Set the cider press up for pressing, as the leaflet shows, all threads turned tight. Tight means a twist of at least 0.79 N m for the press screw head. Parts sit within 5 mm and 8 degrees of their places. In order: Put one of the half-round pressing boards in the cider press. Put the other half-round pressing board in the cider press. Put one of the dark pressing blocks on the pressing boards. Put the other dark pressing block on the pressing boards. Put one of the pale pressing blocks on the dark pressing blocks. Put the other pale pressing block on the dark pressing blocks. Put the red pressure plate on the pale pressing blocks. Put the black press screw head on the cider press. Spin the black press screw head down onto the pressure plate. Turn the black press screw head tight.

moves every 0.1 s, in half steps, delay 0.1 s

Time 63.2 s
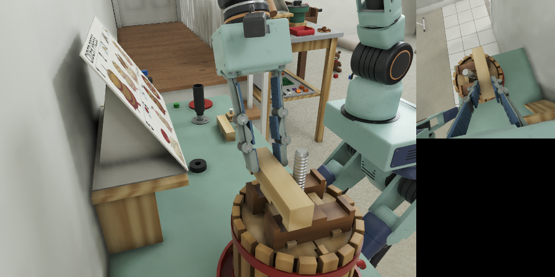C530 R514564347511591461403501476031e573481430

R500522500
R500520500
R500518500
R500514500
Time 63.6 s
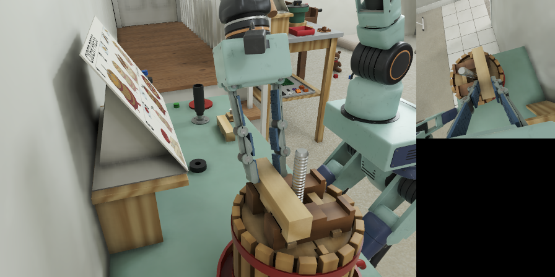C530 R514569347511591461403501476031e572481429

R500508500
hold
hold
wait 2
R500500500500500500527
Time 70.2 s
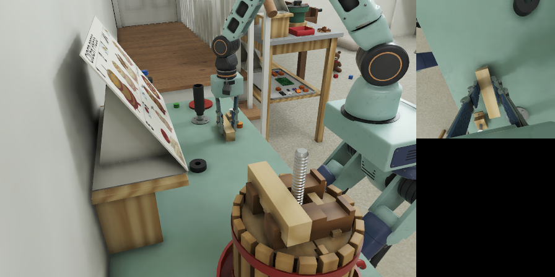C530 R509629494500600500402500480031e555490464

R500492500
R500476500
R501450493
R503422479
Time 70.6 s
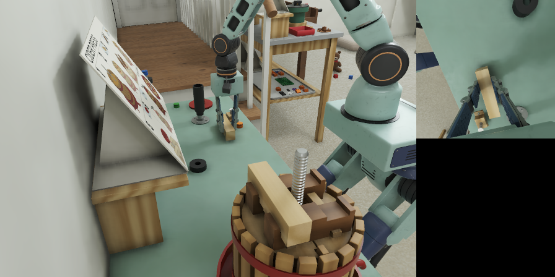C530 R509627494500600500402500480031e556488464

R505406457
R508402433
R508408412
R508418399
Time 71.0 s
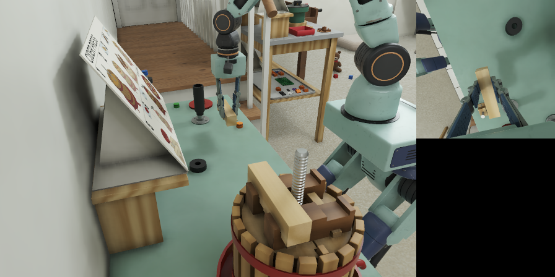C530 R510607485499600500402499480031e571480456

R509430389
R509440383498498499500
R508452380498496499500
R508462375498494499500
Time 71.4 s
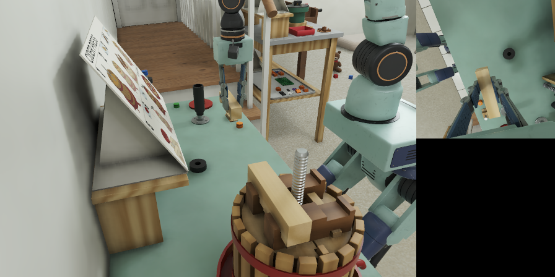C530 R512591461500600500402500479031e586475449

R508468372498494499500
R509472370498494499500
R512470373497494500500
R518462375497494500500
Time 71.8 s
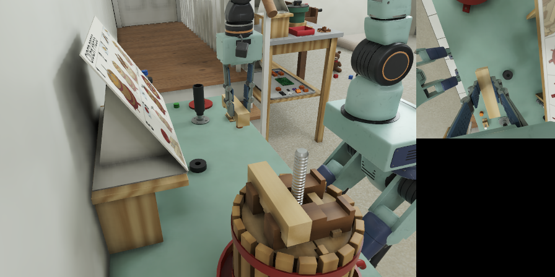C530 R514584434500600501403500475031e591474446

R523454379
R526452382500496500500
R533448386500494500500
R542444391
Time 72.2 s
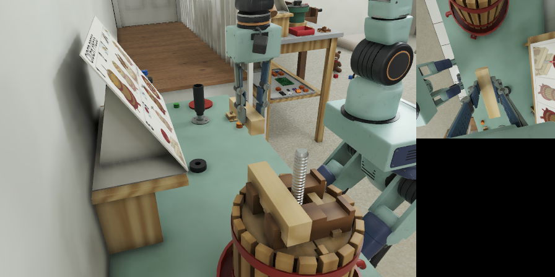C530 R519574407500600501404500472031e593474443

R552440397497498500500
R561442399
R567446402
R572452401498502499500
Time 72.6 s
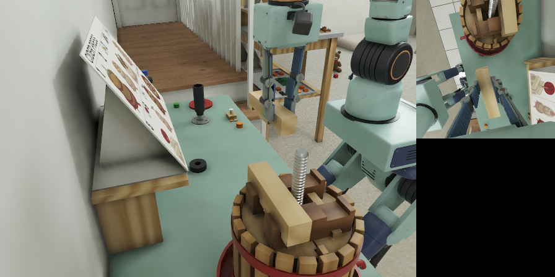C530 R530562384499600501405500470031e594474441

R574460405498504499500
R569470411498506499500
R559478419498506499500
R548484433498506499500
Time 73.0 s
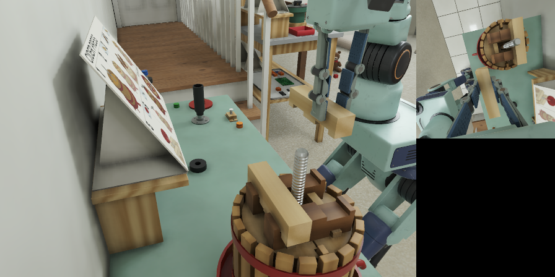C530 R545553363500600501404500472031e593475436

R533490452498504499500
R519494469498504499500
R509496484
hold
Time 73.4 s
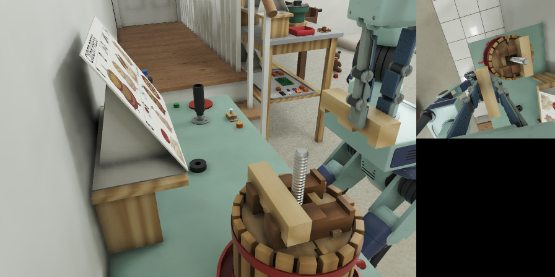C530 R553550352500600501403500476031e591476431

R501500498
hold
hold
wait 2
B504496500
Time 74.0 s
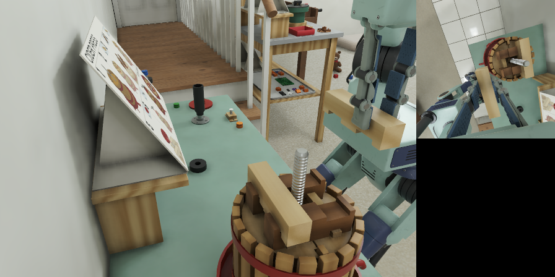C530 R553550351500600500403500476031e591476430

B511489499
B518481499
B523474499
B527470499
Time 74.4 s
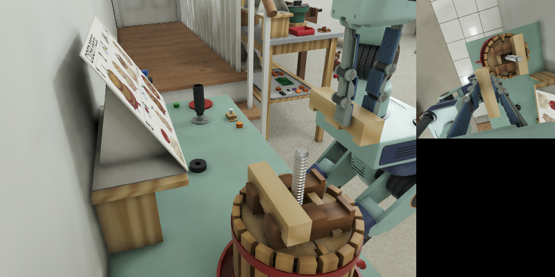C530 R547550355500600500403500477031e586476434

B528469499
B527470499
B524474499
B519479499
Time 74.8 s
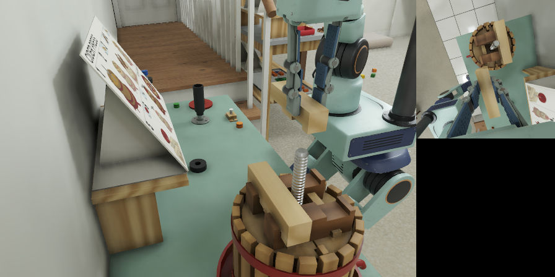C530 R531550366500600500403500477031e571476444

B512486499
B505494499
hold
hold
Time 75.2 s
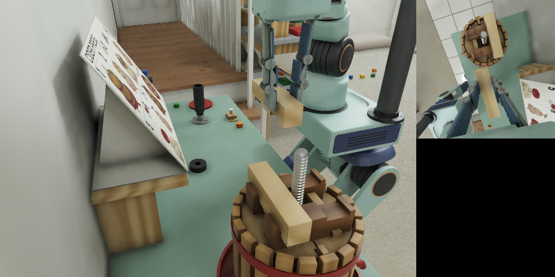C530 R525550370500600500403500477031e563476449

hold
hold
R501484496
R505470485500498500500
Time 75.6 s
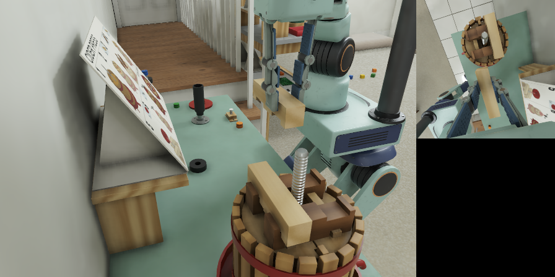C530 R526550369500600500403500477031e563476449

R513460458500496500500
R522462426500492500500
R530486399500490500500
R534516384500492500500
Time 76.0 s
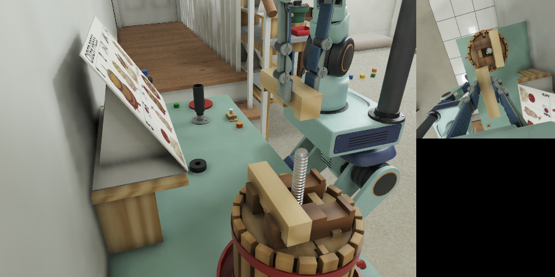C530 R529542358500600500404500473031e560478442

R532546393500496500500
R526566412
R516568445497504500500
R508562472497508500500
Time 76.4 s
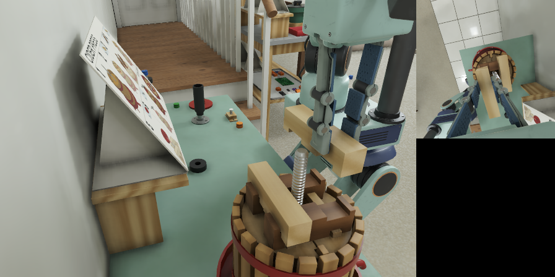C530 R535553336500600501404501471031e554488422

R504546490497508500500
R500528497497506500500
R500512500
R499504502500502500500
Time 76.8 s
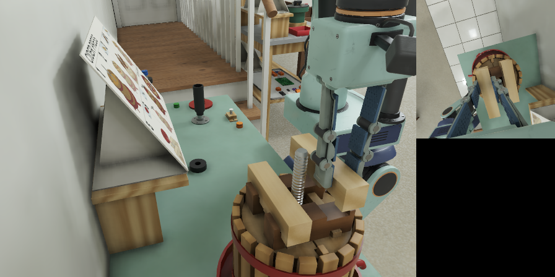C530 R536562334500600500403500476031e554490420

hold
hold
R500498500
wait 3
R498510499500498500500
R497522500
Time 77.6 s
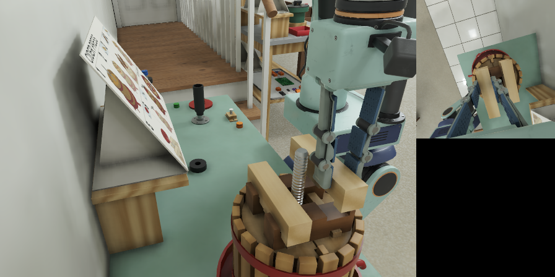C530 R536562334500600500403500476031e554490420

R497524500
R497522500
R499522502
R500522500
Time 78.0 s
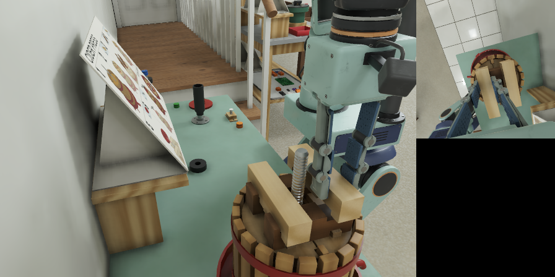C530 R535566334500600500403500475031e553490420

R500518500
R500516500
hold
hold
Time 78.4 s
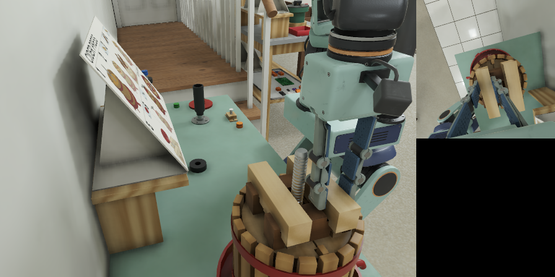C530 R535571334500600500403500475031e553490420

hold
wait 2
R500500500500500500527
hold
hold
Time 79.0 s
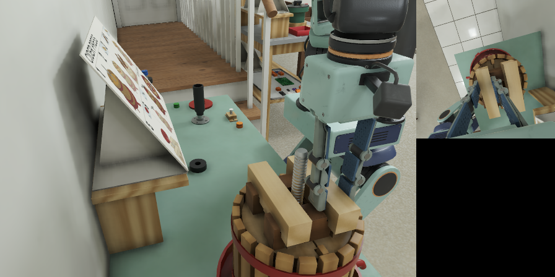C530 R535571334500600501403500475033e553491419

R500500500
hold
hold
R500492500
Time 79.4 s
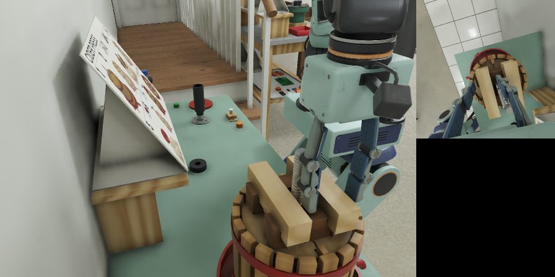C530 R535571334500600500403500475058e553491419

R500476500
R492452503500496500500
R475424510500490500500
R454414529500482500500
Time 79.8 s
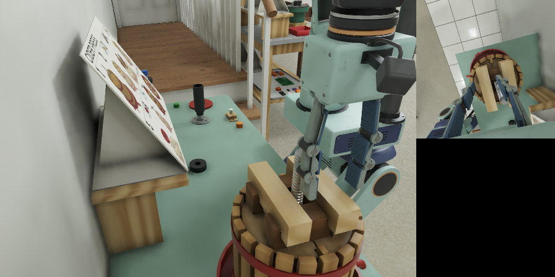C530 R534563335500600500404500473058e553490420

R433422550500472500500
R423446576501470498500
R423476598501474498500
R433502611502478501500e502464584
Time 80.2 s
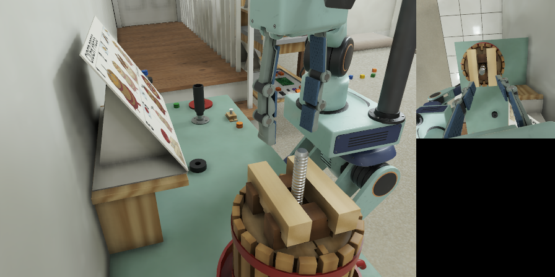C530 R519549348501600500411501455058e551487427

R445518616502484501500
R453530618502488501500
R458538619503490500500
R460540619503494500500
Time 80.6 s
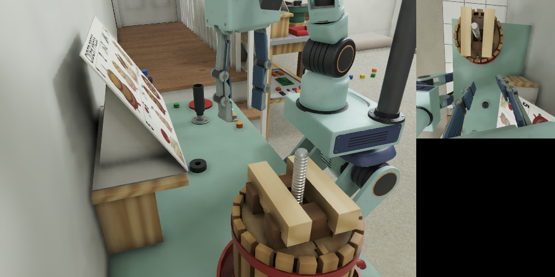C530 R507554373500600499417500444058e554479446

R462542618500496500500
R463544619
R462544618503500500500
R460544616503502500500
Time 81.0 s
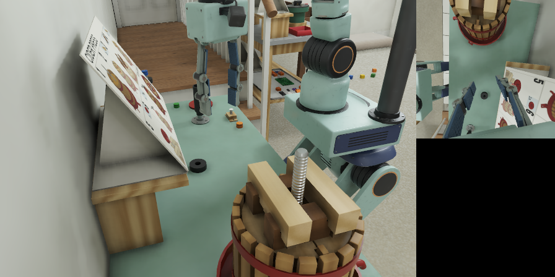C530 R499563400501600499418500442058e562475457

R459542618503504500500
R458536622503508500500
R456530621502514501500
R459524623502516501500
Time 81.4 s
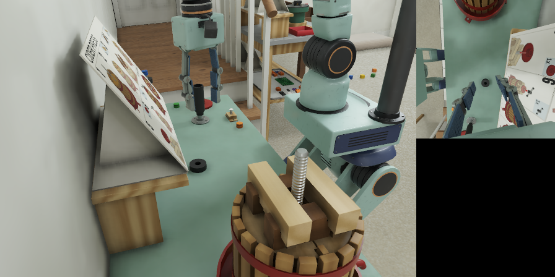C530 R490572426501600499416500446058e565474462

R465518626502516501500
R474514628503516500500
R481510629503516500500
R488510630502514501500
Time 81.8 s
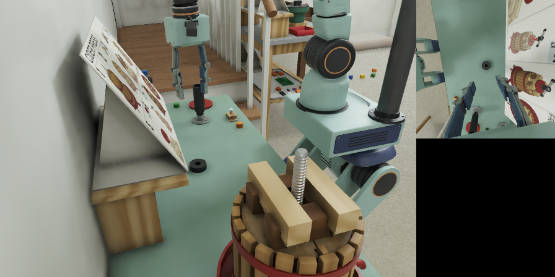C530 R483576454501600499410501457058e564474465

R494510629502512501500
R497512632503510500500
R498514631503510500500
R500514632503510500500
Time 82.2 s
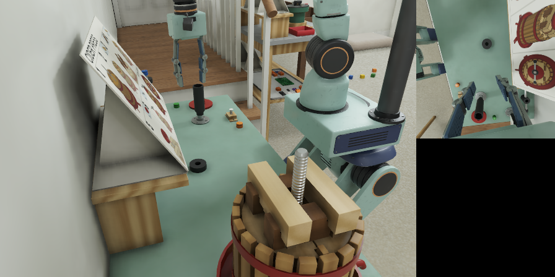C530 R482579483501600499406500465058e562474469

R500516632503508500500
R498520631503508500500
R497524629502506501500
R496530626502506501500
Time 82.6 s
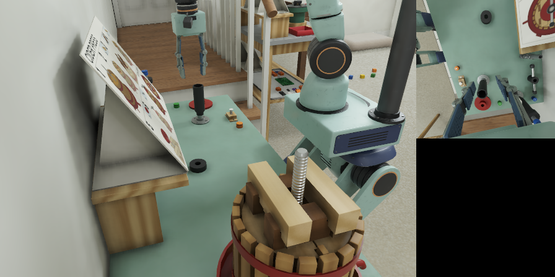C530 R481582512501600499404500471058e554476474

R495538628503506500500
R493548624
R494560617502500501500e448538566
R499568608502496501500
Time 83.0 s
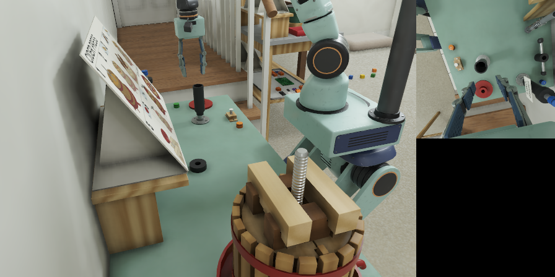C530 R480592539501600499403501474058e540483485

R504572596502492501500
R504566578503490503500
R506558561503490503500
R504542541502492501500
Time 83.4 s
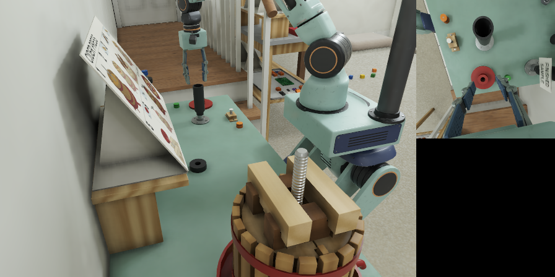C530 R482607559500600499405500469058e531493499

R503528524
R501516511502498501500
R499506504502498501500
R500500500
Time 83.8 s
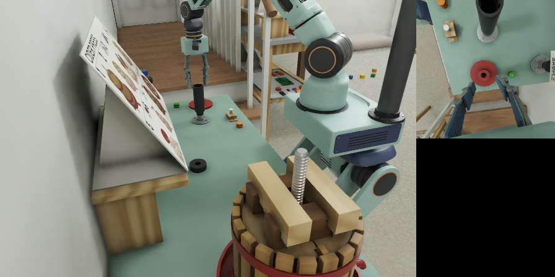C530 R482612564500600500406500465058e529497505

hold
hold
hold
R503514500
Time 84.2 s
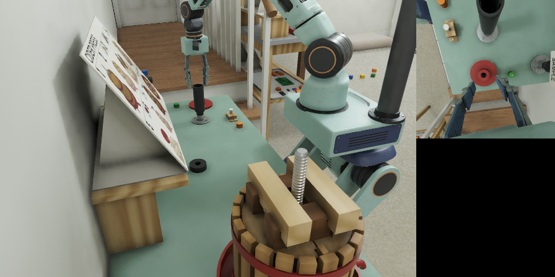C530 R482612564500600500406500465058e529497505

R506532500
R507548501
R508556499
R504558498
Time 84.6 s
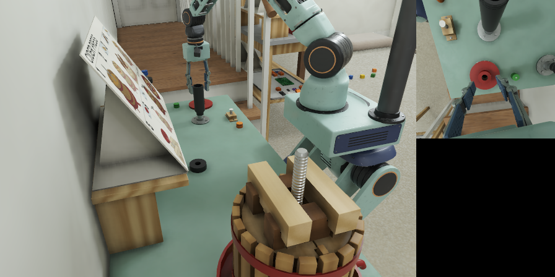C530 R484620564500600500406500465058e528499506

R501552498
R500540500
R500526500
R500512500
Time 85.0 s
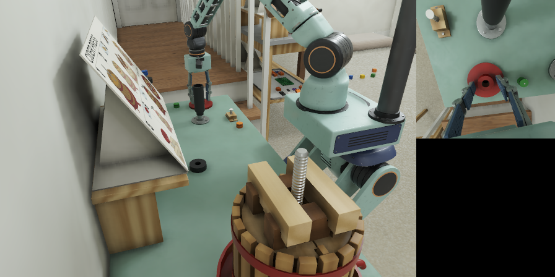C530 R484630564500600500406500465058e525503509

hold
hold
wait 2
R500500500500500500460
R500500500500500500460
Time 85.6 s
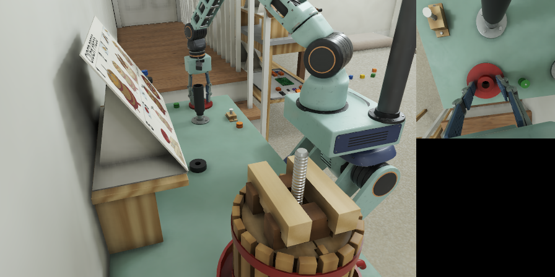C530 R484631564500600500406500465058e524504510

R500500500500500500460
R500500500500500500460
R500500500500500500490
R500500500500500500490
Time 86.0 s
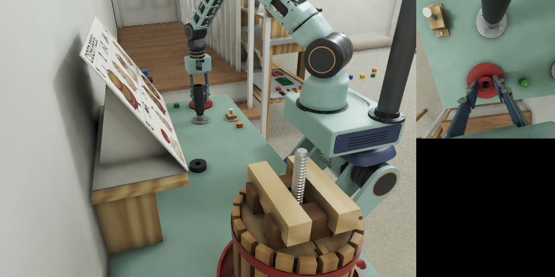C530 R484631564500600500406500465041e524504510

R500492500500500500490
R500478500
R498448499
R498416496500502500500
